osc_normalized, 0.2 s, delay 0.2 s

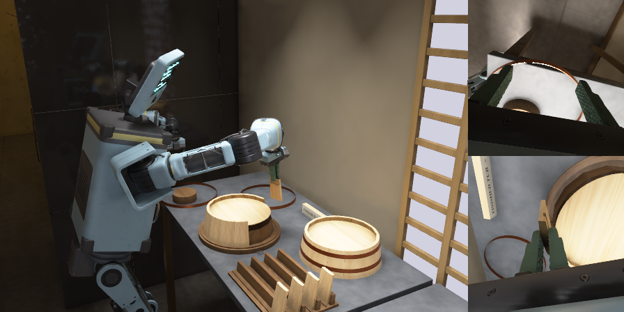R 568 -181 239, 12 4 -99, -94 -30 -13, 10. L 371 500 131, 0 -2 -100, 100 2 0, 88. Base. Camera -301 -1572 884, 42 85 -32, 89 -45 -1

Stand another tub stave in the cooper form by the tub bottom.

[0.011, 0.052, -0.247, -0.005, 0.005, -0.098, 1.00, 0.000, 0.000, 0.000, 0.000, 0.000, 0.000, -0.60, 0.000, 0.000, 0.000]
